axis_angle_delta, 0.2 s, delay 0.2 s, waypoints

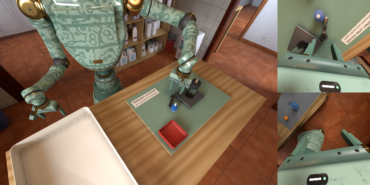R 362 -307 787, 0 0 -100, 0 -100 0, 110. L 396 440 947, -1 0 -100, -63 -78 1, 50. Base. Camera 828 131 1505, -62 12 -78, 17 99 3

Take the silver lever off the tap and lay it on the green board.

right position: 0.0 0.0 0.0
left position: 0.0 0.0 -2.6; rotation: -0.03 0.00 -1.00 13.8
